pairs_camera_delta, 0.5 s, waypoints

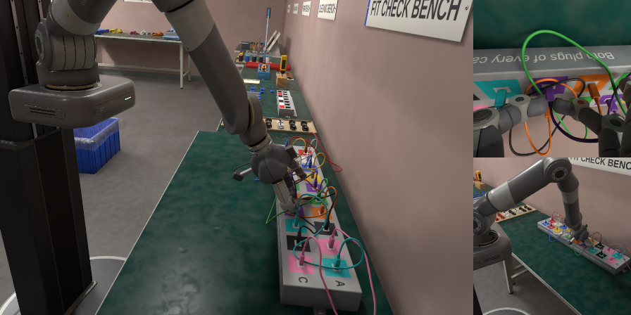R 150 113 912, 50 76 41, 8 -51 85, 5, tips 0 -17 159, 30 102 173, 0 11 161, -30 103 173. Base. Camera 1280, 6 -92 -39

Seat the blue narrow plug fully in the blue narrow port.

position x=-22 y=-26 z=-35 rotation rx=+0.3 ry=+0.3 rz=+0.1 grip=+19 thumb thumb_x=+0 thumb_y=-7 thumb_z=-1 index index_x=+0 index_y=+22 index_z=-16 middle middle_x=+0 middle_y=+12 middle_z=+0 ring ring_x=+0 ring_y=+22 ring_z=-16 | base forward=+0 left=+0 turn_left=+0.0
